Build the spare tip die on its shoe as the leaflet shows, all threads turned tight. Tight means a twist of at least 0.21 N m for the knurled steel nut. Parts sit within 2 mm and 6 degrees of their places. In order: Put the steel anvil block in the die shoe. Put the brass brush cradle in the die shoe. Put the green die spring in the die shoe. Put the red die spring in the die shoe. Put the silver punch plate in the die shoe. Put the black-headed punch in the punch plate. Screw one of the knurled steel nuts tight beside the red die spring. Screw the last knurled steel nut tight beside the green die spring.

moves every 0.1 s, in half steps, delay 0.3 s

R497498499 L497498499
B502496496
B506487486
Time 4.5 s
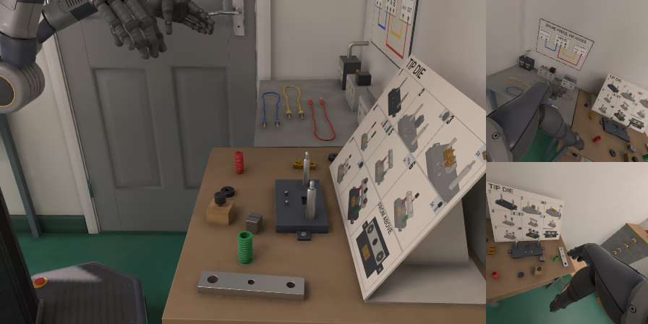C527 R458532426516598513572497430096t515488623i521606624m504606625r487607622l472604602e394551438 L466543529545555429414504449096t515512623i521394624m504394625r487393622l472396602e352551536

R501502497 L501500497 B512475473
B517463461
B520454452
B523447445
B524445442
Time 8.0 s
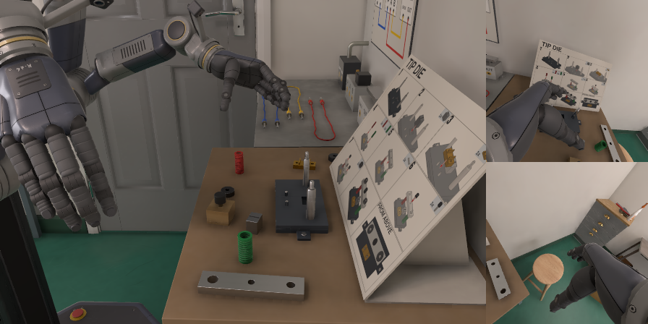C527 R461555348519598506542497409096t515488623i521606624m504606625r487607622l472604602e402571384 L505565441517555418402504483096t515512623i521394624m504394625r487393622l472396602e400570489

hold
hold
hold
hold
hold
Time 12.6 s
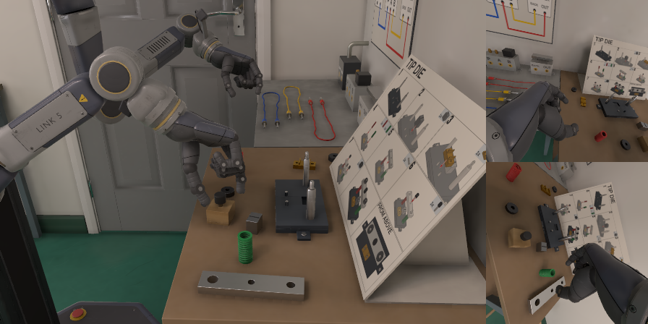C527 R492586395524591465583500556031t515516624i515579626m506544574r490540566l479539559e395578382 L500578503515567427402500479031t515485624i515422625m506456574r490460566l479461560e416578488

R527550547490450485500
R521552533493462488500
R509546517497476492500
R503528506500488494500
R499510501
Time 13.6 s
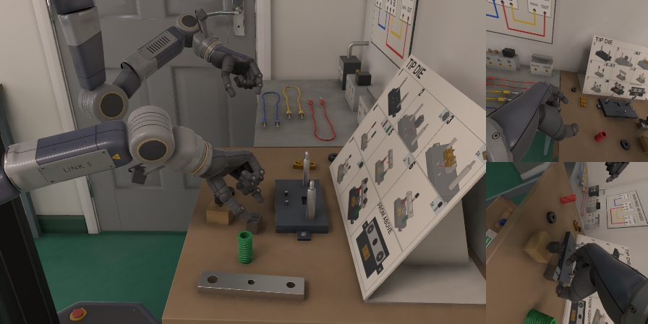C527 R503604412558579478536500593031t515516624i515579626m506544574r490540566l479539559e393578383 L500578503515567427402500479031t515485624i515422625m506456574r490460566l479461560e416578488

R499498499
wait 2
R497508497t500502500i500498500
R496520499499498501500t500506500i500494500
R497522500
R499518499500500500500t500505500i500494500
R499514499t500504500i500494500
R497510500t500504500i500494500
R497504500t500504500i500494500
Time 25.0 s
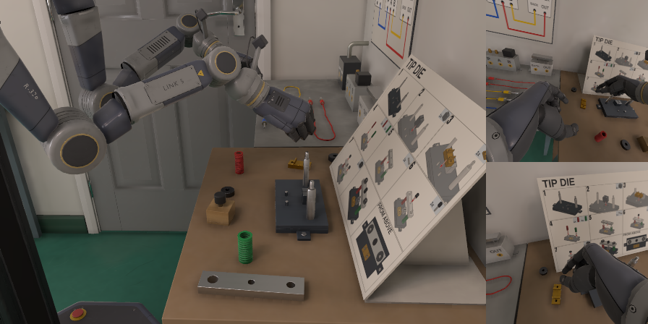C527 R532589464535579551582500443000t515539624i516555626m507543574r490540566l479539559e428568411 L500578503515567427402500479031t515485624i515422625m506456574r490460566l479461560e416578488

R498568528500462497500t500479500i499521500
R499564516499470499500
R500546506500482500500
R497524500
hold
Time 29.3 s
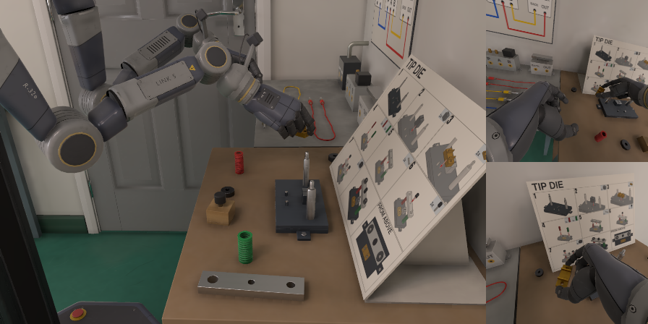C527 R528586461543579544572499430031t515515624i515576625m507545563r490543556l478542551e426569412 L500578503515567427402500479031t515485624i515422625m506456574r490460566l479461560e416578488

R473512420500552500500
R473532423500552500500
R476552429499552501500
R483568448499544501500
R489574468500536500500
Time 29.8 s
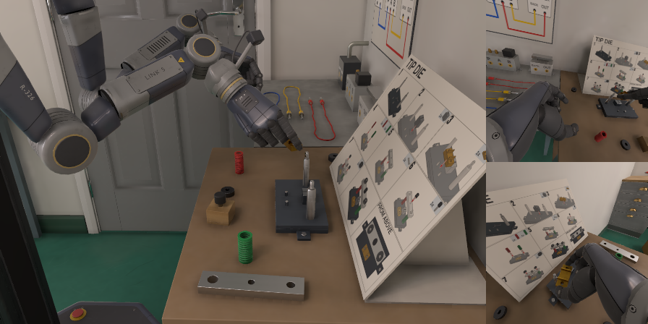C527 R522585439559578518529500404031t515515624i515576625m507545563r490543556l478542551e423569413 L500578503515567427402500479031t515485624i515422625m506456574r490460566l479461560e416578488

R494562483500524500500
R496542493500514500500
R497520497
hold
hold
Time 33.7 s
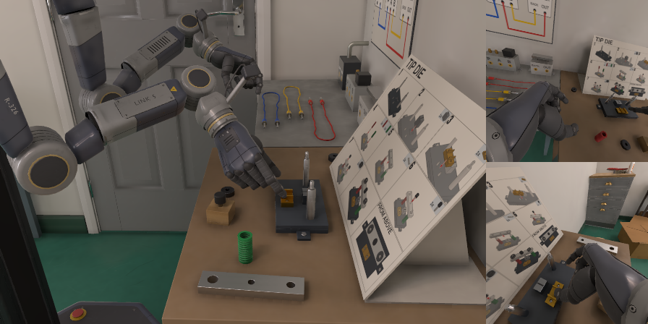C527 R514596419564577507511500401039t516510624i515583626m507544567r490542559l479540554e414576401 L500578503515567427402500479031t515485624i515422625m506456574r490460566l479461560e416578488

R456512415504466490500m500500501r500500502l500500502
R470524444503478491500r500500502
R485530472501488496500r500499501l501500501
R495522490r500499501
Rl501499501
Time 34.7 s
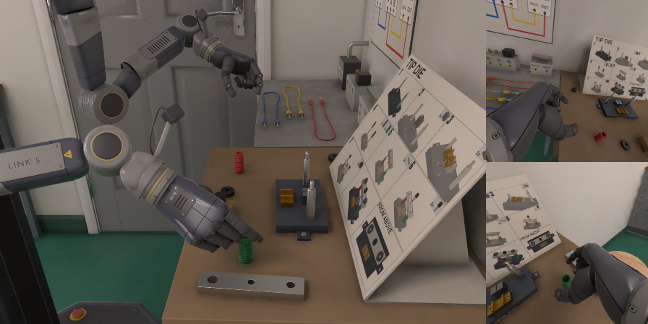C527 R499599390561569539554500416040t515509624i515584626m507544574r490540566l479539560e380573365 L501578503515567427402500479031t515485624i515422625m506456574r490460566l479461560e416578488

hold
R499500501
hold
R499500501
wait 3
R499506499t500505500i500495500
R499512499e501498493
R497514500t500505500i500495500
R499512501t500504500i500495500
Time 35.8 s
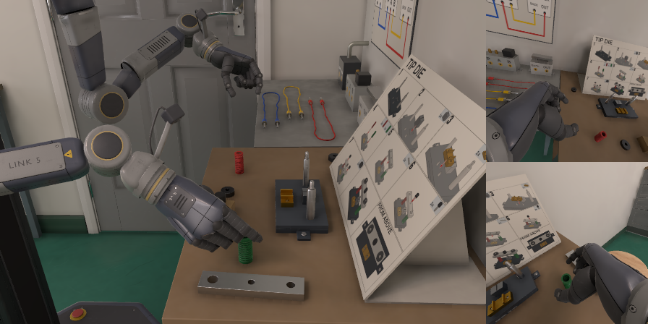C527 R499599390561569539554500416040t515509624i515584626m507544574r490540566l479539560e380573365 L500578503515567427402500479031t515485624i515422625m506456574r490460566l479461560e416578488

R497512500t500504500i500495500
R499510499t500503500i500495500
R499510499t500504500i500494500
R497508500t500504500i500494500
R497508500t500504500i500494500
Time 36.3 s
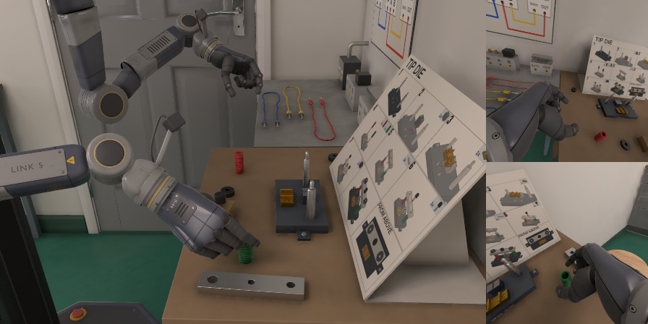C527 R499602390561569539554500416028t515516624i515575626m507544574r490540566l479539560e380573365 L500578503515567427402500479031t515485624i515422625m506456574r490460566l479461560e416578488

R499506499t500504500i500494500
R500506500t500504500i500494500
R499504501t500504500i500494500
Rt500504500i501494500
Rt500504500i501493500
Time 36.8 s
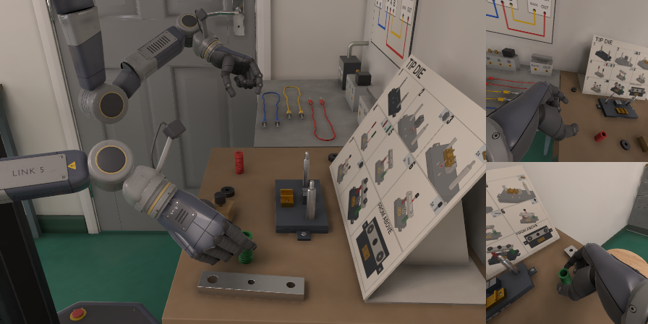C527 R499605390561569539554500416018t515522624i515566626m507544574r490540566l479539560e379573365 L500578503515567427402500479031t515485624i515422625m506456574r490460566l479461560e416578488

Rt500502500i500496499
Rt500507498i501492497m500500499r500500498l500500498
Rt501512497i502489496m500500497r500500497l500500497
Rt501513497i502489496r500500497
Rt501513497i502488496m500500497r500500497l501500497
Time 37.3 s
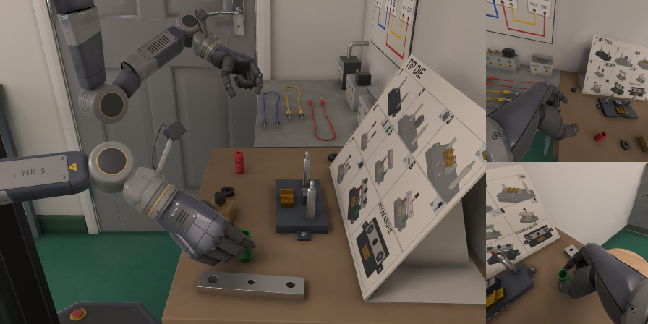C527 R499606390561569539554500416013t515525625i516561627m507544574r490540566l479539560e380573365 L500578503515567427402500479031t515485624i515422625m506456574r490460566l479461560e416578488

Rm500500497r500500497
R499496499m500500497r500500497l501501498
R500482500m500500497r500500497l500500498
R504464504
R520444516500502500500m500500497r500501497l500500498
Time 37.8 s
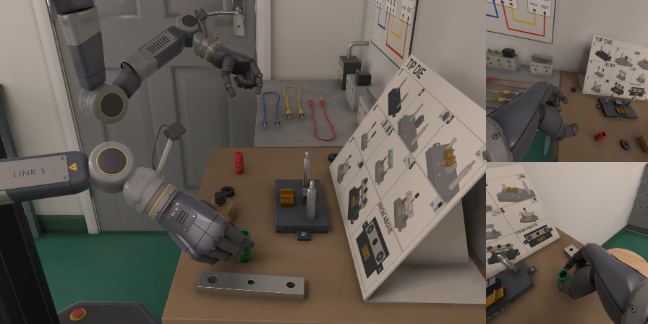C527 R499606390561569539554500416012t515525624i516560626m507544570r490540562l479539556e380573365 L500578503515567427402500479031t515485624i515422625m506456574r490460566l479461560e416578488

R538432530500504500500
R555430541500506500500t502513497i501488496m500500497l500501498
R562434547500508500500
R567438552500508500500m500501498r499501499l500501499
R570444551500506500500
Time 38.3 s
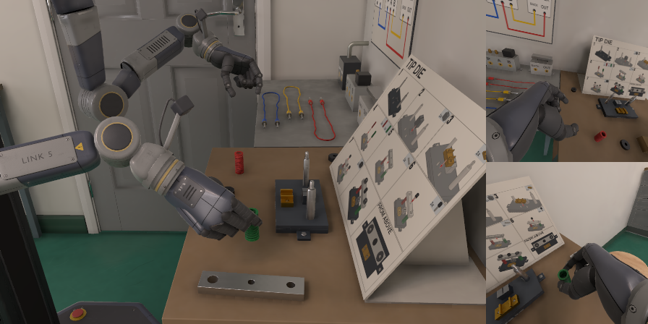C527 R503595393562569538552500415012t515525624i516560626m507544565r491540558l479540553e385575370 L500578503515567427402500479031t515485624i515422625m506456574r490460566l479461560e416578488

R570456551500506500500
R565470547500506497500r500502499l500501500
R545494534
R522516518500502500500
R506516505
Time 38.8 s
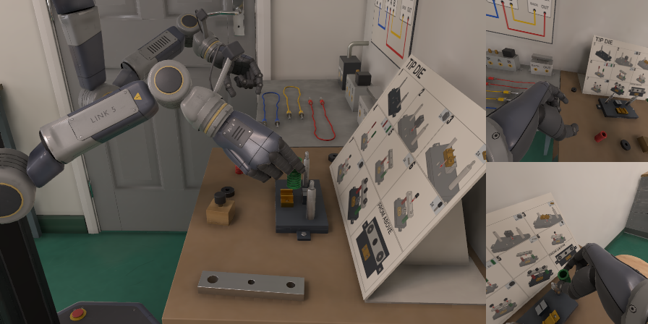C527 R523579407563570534547501412012t515525624i516560626m507545563r490541556l478541551e409578393 L500578503515567427402500479031t515485624i515422625m506456574r490460566l479461560e416578488

hold
hold
hold
hold
hold
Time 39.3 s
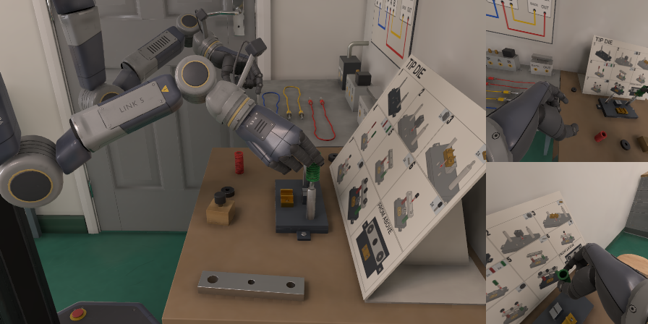C527 R530580412564569532545500411012t516525624i516560626m507545563r490543556l478542551e415576398 L500578503515567427402500479031t515485624i515422625m506456574r490460566l479461560e416578488

R497498497
hold
R497498497
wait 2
R497502497
R497504497
R497510500
R497516500
R499520499
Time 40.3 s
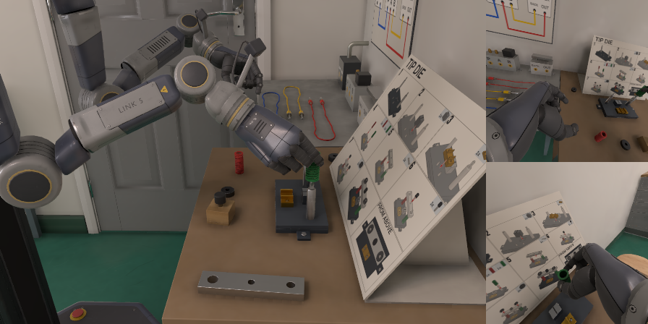C527 R529581412564569532545500411012t516525624i516560626m507545563r490543556l478542551e414576398 L500578503515567427402500479031t515485624i515422625m506456574r490460566l479461560e416578488

R499520499
R499524499
R497530500
R496540499
R496544499
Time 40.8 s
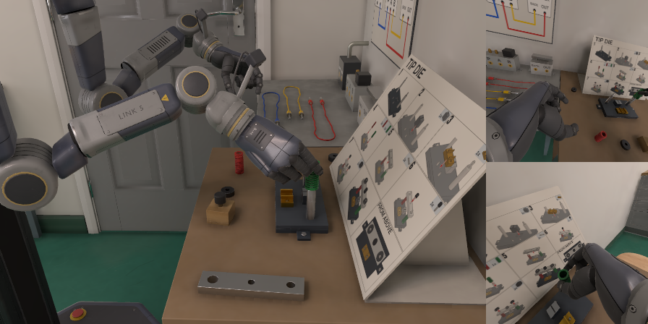C527 R529585412564569532545500411012t516525624i516560626m507545563r490543556l478542551e413576397 L500578503515567427402500479031t515485624i515422625m506456574r490460566l479461560e416578488

R499544499
R499542499
R499532499
R499518499
R499508499
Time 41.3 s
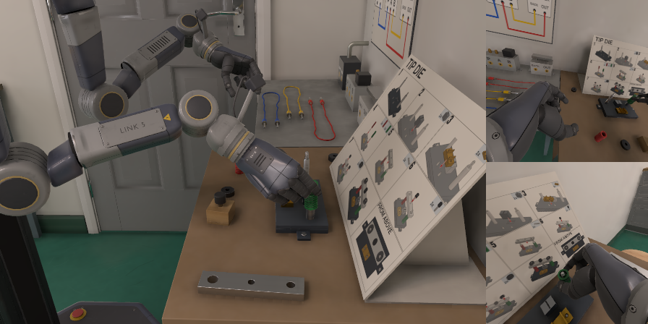C527 R529596412564569533545500411012t516525624i516560626m507545563r490543556l478542551e411577394 L500578503515567427402500479031t515485624i515422625m506456574r490460566l479461560e416578488

R499504499
hold
hold
R497500497t500510498i501491498
R497496497t500503499i500497499
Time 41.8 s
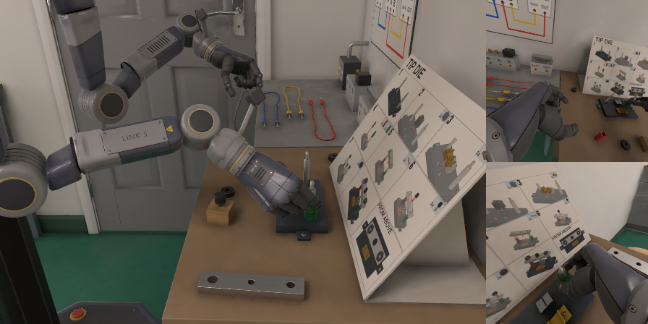C527 R529601412565569533545500411012t516525624i516560626m507545563r490543556l478542551e410577394 L500578503515567427402500479031t515485624i515422625m506456574r490460566l479461560e416578488

R499482499t500499500i500501500
R499462501t500498500i500502500
R492438512501496499500t500497500i500503500e502498513
R482424525500492497500t500496500i499504500
R468434546500490497500t500494500i500511500m500499505r500498504l501498502
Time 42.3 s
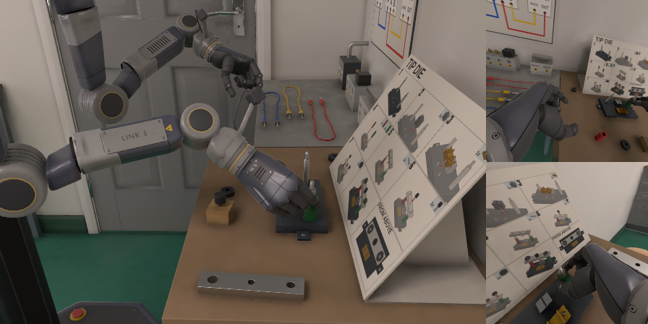C527 R529600412564569532545500411014t516524624i515561626m507545563r490543556l478542551e410577394 L500578503515567427402500479031t515485624i515422625m506456574r490460566l479461560e416578488

R456452568501488499500t500498500m500499504r500499504l501497503
R449472581503486497500t499500500m499499507r500498507l500498505
R448486585503486497500m499499507
R446494587503484497500m500500506r500500503l501500503
R445498585503484497500t500501500m500500502r500500502l501500502
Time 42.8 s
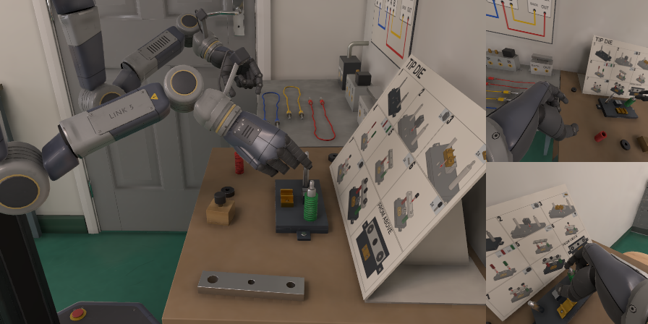C527 R523584422563568538551500414024t516519624i515571626m507544566r490541559l479540553e409577395 L500578503515567427402500479031t515485624i515422625m506456574r490460566l479461560e416578488

R446502584503484497500m500500502r500500502
R448506585503484497500m500500501l500500502
R446516584503484497500r500500501
R449530578503484497500
R460548564501488499500
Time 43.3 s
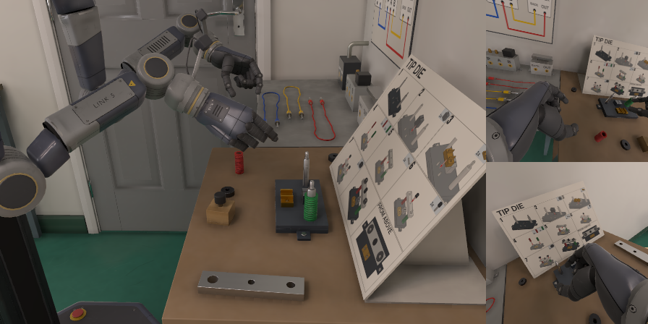C527 R508582447559565548563500423023t515520624i516573626m506543573r490540565l479539558e407578394 L500578503515567427402500479031t515485624i515422625m506456574r490460566l479461560e416578488

R470562546503490500500
R482558525503492500500
R492544506
R497522500
hold
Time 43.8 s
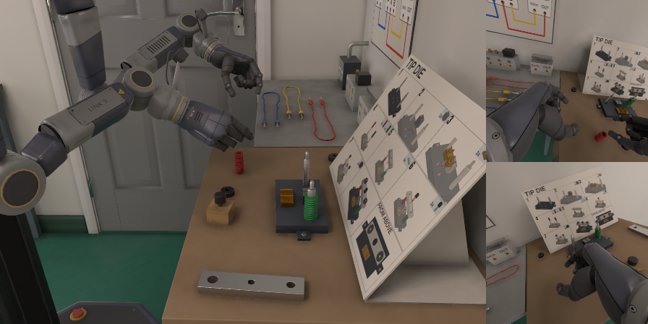C527 R496593467553563556572500431023t515520624i516573626m506543574r490540566l479539559e406578394 L500578503515567427402500479031t515485624i515422625m506456574r490460566l479461560e416578488

hold
hold
R499512499t500505500i500493499
R498524496
R498524496499498499500t500505500
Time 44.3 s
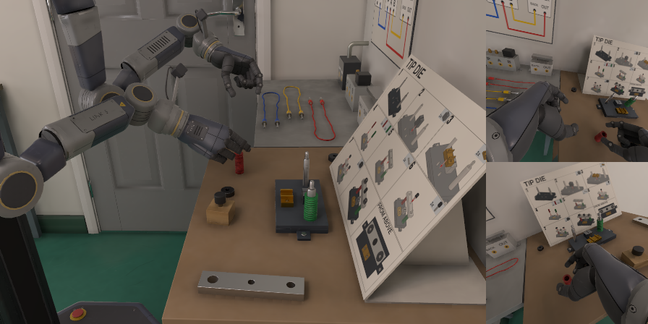C527 R495599468552563557573500432023t515520624i516573626m506543574r490540566l479539559e405578393 L500578503515567427402500479031t515485624i515422625m506456574r490460566l479461560e416578488

R497520497t500504500i500496500
R499518499t500504500
R499514499t500504500i500497500
Rt500504500i500496500
Rt500504500i500496500
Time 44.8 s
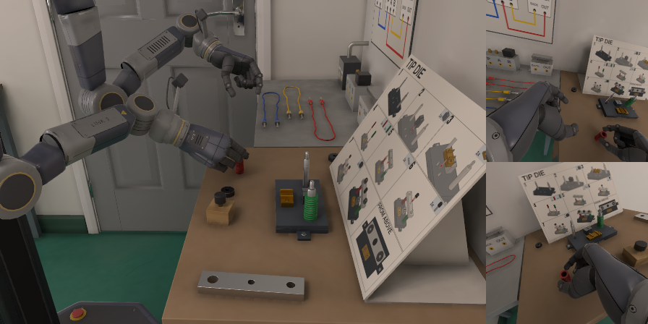C527 R495604468552563557574500433013t515527624i516566625m506543574r490540566l479539559e405578392 L500578503515567427402500479031t515485624i515422625m506456574r490460566l479461560e416578488

Rt499500500i500498500
Rt500504499i500497499
Rt501509497i501493497m500500497r500500498l500501498
Rt501512496i501490496r500500497l501500497
Rt501511497i501490497m500500497r500500497l501501497
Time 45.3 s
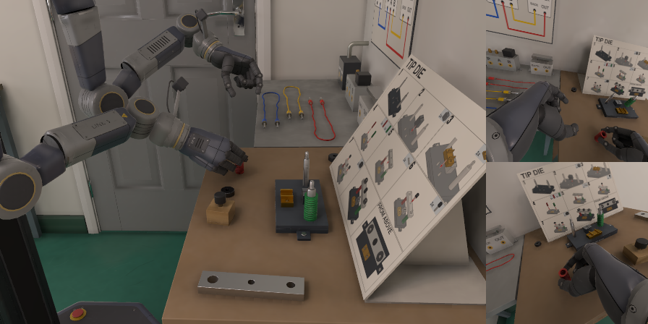C527 R495606467552563557574500433009t515529625i516563626m506543574r490540566l479539559e405578392 L500578503515567427402500479031t515485624i515422625m506456574r490460566l479461560e416578488

Rm500500497r500500497l501501498
R499496499m500500497r500500497l500500498
R500484497m500500497r500500497l500500498
R503468494
R516452485501502499500m500500497r500501497l500501498
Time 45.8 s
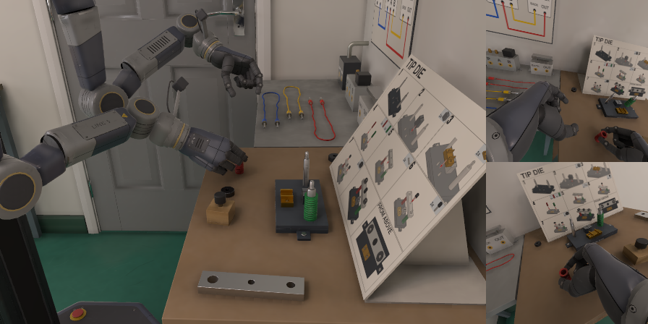C527 R495606467552563557574500433006t515532624i515562625m506544570r490541562l479540556e405578392 L500578503515567427402500479031t515485624i515422625m506456574r490460566l479461560e416578488

R532440475501504499500
R547438464500504500500m500500497l500501498
R559442457500506500500r499501498
R563444453500506500500
R565448451500506500500m500501499r500501499l500501499
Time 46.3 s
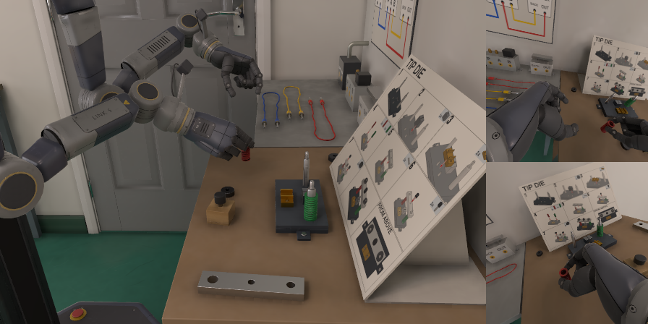C527 R501594464553563557573500432007t515532624i515562625m507544565r490541558l479541553e406578392 L500578503515567427402500479031t515485624i515422625m506456574r490460566l479461560e416578488

R565454451500506500500e522492532
R566458450501506499500
R565468451501506499500
R559482454500506500500
R539504470
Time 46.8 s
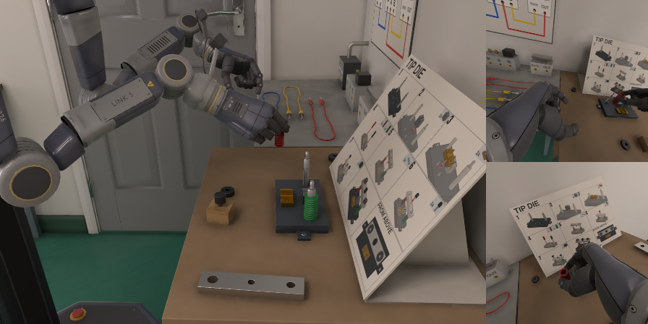C527 R519581451556563554569500428007t515532624i515562625m507545563r490542556l478542551e411576399 L500578503515567427402500479031t515485624i515422625m506456574r490460566l479461560e416578488

R516520485
R504516493
hold
hold
hold
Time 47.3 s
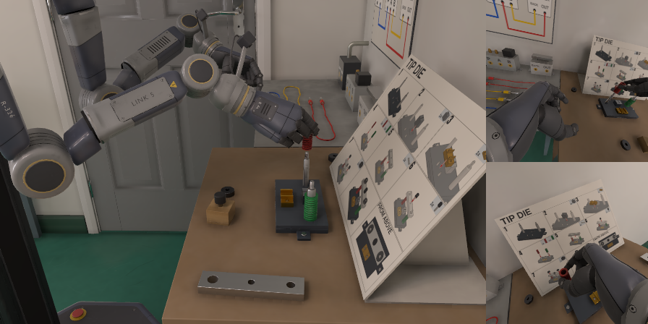C527 R531580443557563552567500426007t515532624i515562625m507545563r490542556l478542551e417575403 L500578503515567427402500479031t515485624i515422625m506456574r490460566l479461560e416578488

R497502500497500497500
R496504502496500496500
R496510502
R496516499
R497520497
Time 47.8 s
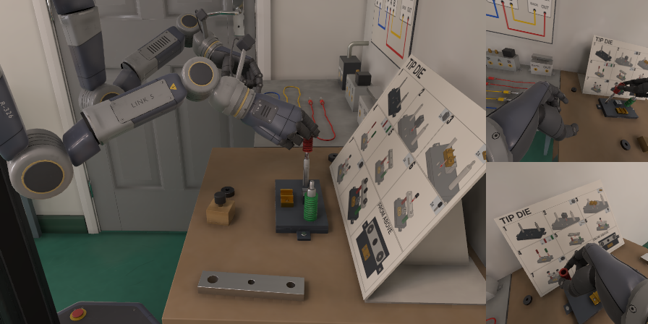C527 R531581443558563551567498426007t515532624i515562625m507545563r490542556l478542551e416575402 L500578503515567427402500479031t515485624i515422625m506456574r490460566l479461560e416578488

R499520499
R499524499
R499530499
R497538497
R497544497
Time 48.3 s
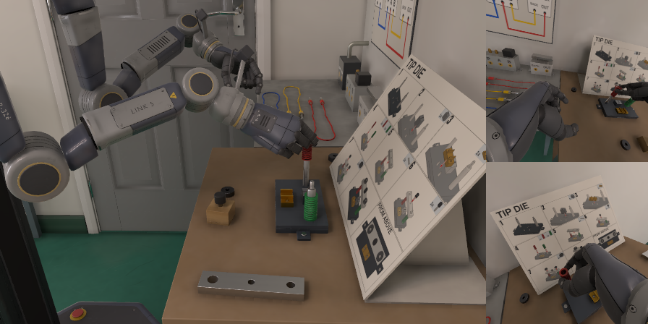C527 R531586443559563551567498426007t515532624i515562625m507545563r490542556l478542551e415575401 L500578503515567427402500479031t515485624i515422625m506456574r490460566l479461560e416578488

R499546499
R499542499
R499530499
R497518497
R497508497
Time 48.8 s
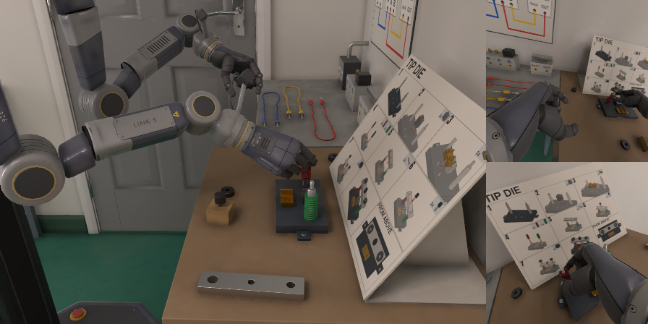C527 R531598443559563551567498426007t515532624i515562625m507545563r490542556l478542551e414576400 L500578503515567427402500479031t515485624i515422625m506456574r490460566l479461560e416578488

R497504500t500510497i502489497r499501500
hold
R499502499499500501500
hold
hold
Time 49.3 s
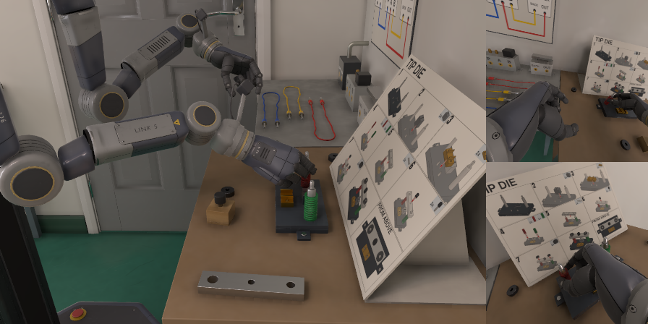C527 R530602443559563551567498426007t516532624i516562625m507545563r490543556l478542551e414576399 L500578503515567427402500479031t515485624i515422625m506456574r490460566l479461560e416578488

Rt499507498i501492498
R499496499t500502499i500497499
R499482499t500499500i500501500
R499460499500502500500t500498500i500502500
R496430493497506503500t500497500i500503500
R490412485495512506500t500496500i500504500
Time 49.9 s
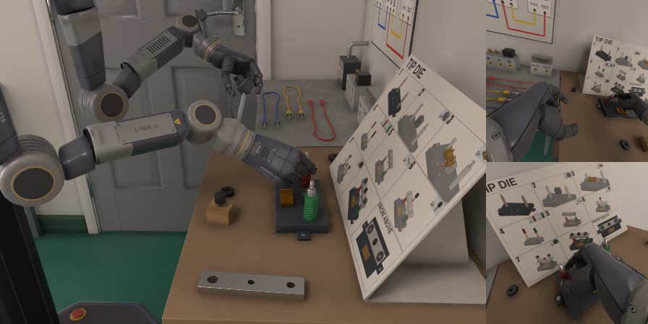C527 R531601443558564550567498426008t515530624i516562625m507545563r490543556l478542551e414576399 L500578503515567427402500479031t515485624i515422625m506456574r490460566l479461560e416578488

R480412462492516512500t500489500i500512500m500499505r500498503l501498502
R473424441492520514500t500485500i500515500m500500506r500499503l500499503
R465446421491524516500m500500506r500498506l501498505
R460466408489526517500m500500506r500500504l500499503
R460482402489528520500r500500504l501498503
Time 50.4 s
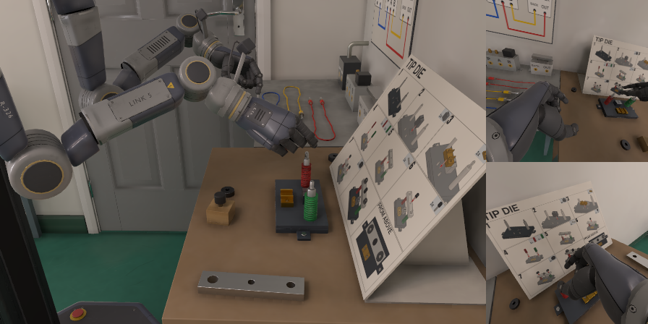C527 R528582437559569541559498419022t515522624i516572625m507544566r490542558l478541552e416575402 L500578503515567427402500479031t515485624i515422625m506456574r490460566l479461560e416578488

R458494401491530522500r500500502l501499503
R458498401492532523500m499500501r500500502
R460500399492532523500r500500502e507496510
R460502399492532523500m500500501l500500501
R460506402494532524500r500499501
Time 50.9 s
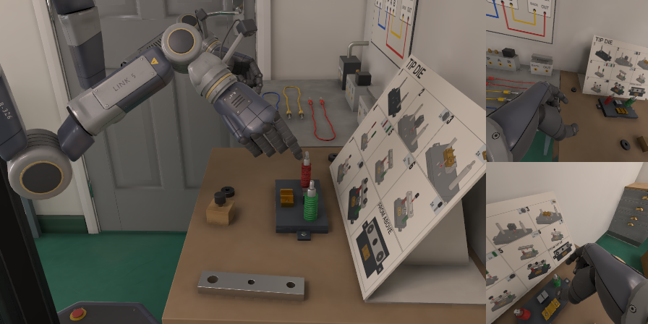C527 R517575411553582520537499407035t515512624i516581625m507544573r490541564l479539558e416575402 L500578503515567427402500479031t515485624i515422625m506456574r490460566l479461560e416578488

R463522405497530524500
R464542412498528523500
R471566429499528521500
R478584447499526518500
R486592465501520517500
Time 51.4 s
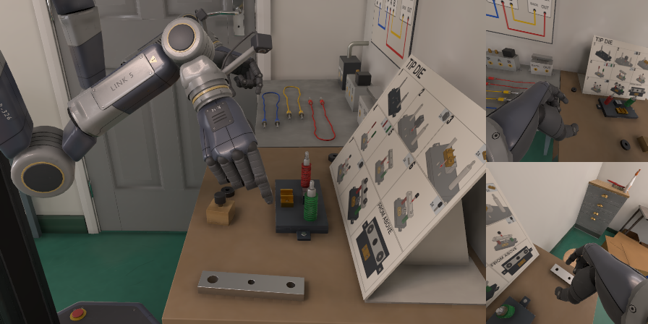C527 R506579384537593503509500400035t515512624i516581625m506544574r490540566l479539559e419574403 L500578503515567427402500479031t515485624i515422625m506456574r490460566l479461560e416578488

R491590480502516513500
R495570490500512508500
R498548496
R499524499501502501500
R497506500
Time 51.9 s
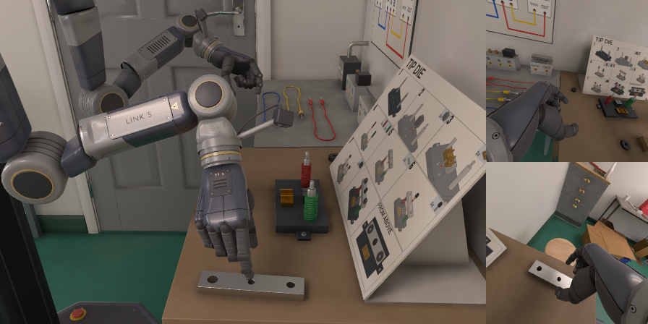C527 R501603373522598498489500401035t515512624i516581625m506544574r490540566l479539559e418575400 L500578503515567427402500479031t515485624i515422625m506456574r490460566l479461560e416578488

hold
hold
hold
R500508500t500505500i500495500
R500518500
R499520499t500505500
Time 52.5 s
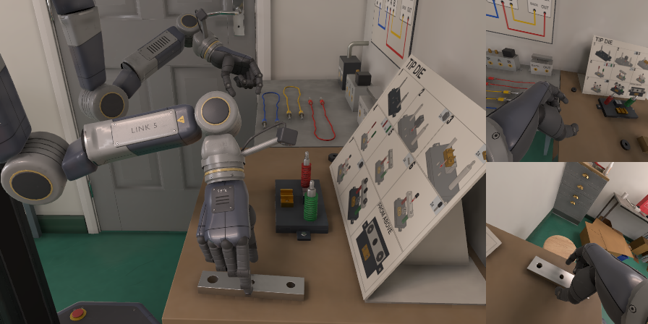C527 R501607373520598498487500401035t515512624i516581625m506544574r490540566l479539559e418575399 L500578503515567427402500479031t515485624i515422625m506456574r490460566l479461560e416578488

R500516500499500499500t500504500i500496500
R499512501i499496500
R497508500t499503500i499496500
Rt500503500i500496500
R499502499t500504500i500495500
